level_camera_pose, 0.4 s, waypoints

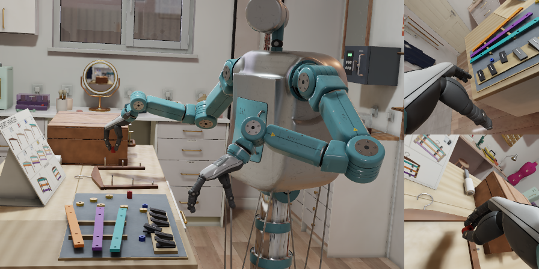R -341 419 2231, 0 100 -1, -90 1 43, 10, tips 14 33 124, 23 56 125, 6 59 125. L 47 404 1409, 0 100 0, 91 0 41, 96, tips 15 12 123, 21 -106 124, 4 -106 125. Base. Camera 530, 1 15 99, 100 -5 0
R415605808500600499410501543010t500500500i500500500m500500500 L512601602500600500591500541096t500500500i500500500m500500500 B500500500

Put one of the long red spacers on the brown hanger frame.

R405606825500600500414500551000t500509498i499497498m500495498
